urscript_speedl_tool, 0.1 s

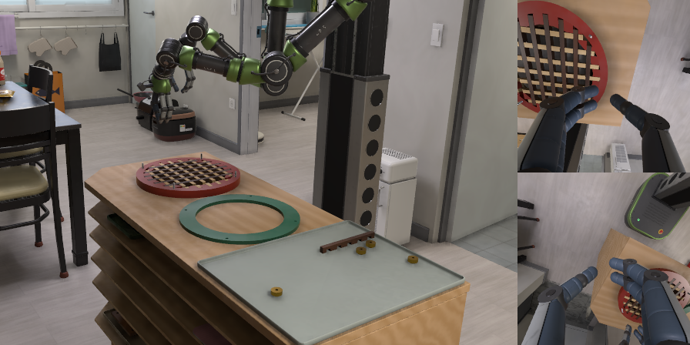R -279 454 2309, 0 100 -1, 91 0 -41, 17, tips 0 -17 146, 12 16 146, -12 16 146. L -315 508 2058, 1 100 0, -59 1 81, 17, tips 0 18 146, 12 -16 146, -12 -16 146. Base. Camera 1527, 1 32 95, 100 -3 0

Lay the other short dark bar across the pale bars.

speedl(in_tool([0.000, 0.000, 0.000, 0.00, 0.00, 0.00]), a=5) # right
rq_move(220) # right
set_thumb([0.000, 0.000, 0.000]) # right
set_index([0.000, 0.000, 0.000]) # right
set_middle([0.000, 0.000, 0.000]) # right
speedl(in_tool([-0.060, -0.239, 0.030, -0.08, 0.03, 0.86]), a=5) # left
rq_move(221) # left
set_thumb([0.000, 0.000, 0.000]) # left
set_index([0.000, 0.000, 0.000]) # left
set_middle([0.000, 0.000, 0.000]) # left
set_base([0.000, 0.000, 0.00])
